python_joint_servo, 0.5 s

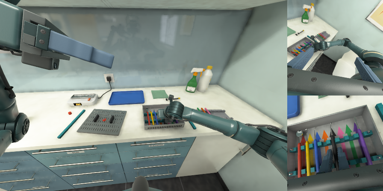R joints 61 39 -73 107 -145 76 64, 547 -139 23, 60 4 -80, 6 -100 0, 15. L joints 73 34 -14 126 -76 87 31, 326 73 418, 21 -89 -41, -90 -33 27, 110. Torso joints 422. Base. Head -1 34. Camera 118 -2 469, 83 -2 -55, -3 -100 0
right.servo_j([1.058, 0.676, -1.280, 1.864, -2.527, 1.330, 1.112])
right.gripper.move(0.015)
left.servo_j([1.270, 0.586, -0.241, 2.197, -1.324, 1.524, 0.536])
left.gripper.move(0.110)
torso.move(0.422)
base.move(0.000, 0.000, 0.000)
head.move(-0.026, 0.587)

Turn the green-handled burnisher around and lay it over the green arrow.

right.servo_j([1.160, 0.775, -1.176, 1.832, -2.236, 1.430, 0.937])
left.servo_j([1.272, 0.585, -0.243, 2.197, -1.325, 1.524, 0.537])
head.move(-0.023, 0.585)
